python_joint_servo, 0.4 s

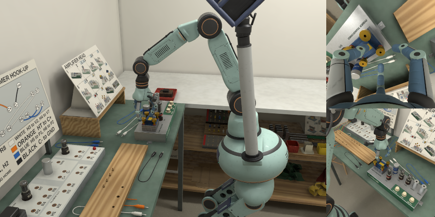R joints -13 11 108 -2 52 -13, 418 100 993, 1 1 -100, 88 47 1, 60, tips 0 -38 146, 33 19 147, -32 19 147. Torso joints 241. Base. Camera -87 1375 1668, 27 -86 -42, -96 -29 -1
arm.servo_j([-0.233, 0.183, 1.879, -0.043, 0.911, -0.232])
arm.gripper.move(0.060)
arm.move_thumb(0.000, -0.038, 0.146)
arm.move_index(0.033, 0.019, 0.147)
arm.move_middle(-0.032, 0.019, 0.147)
torso.move(0.241)
base.move(0.000, 0.000, 0.000)

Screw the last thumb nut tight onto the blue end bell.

arm.servo_j([-0.263, -0.004, 1.906, -0.045, 1.073, -0.208])
arm.move_middle(-0.032, 0.020, 0.146)
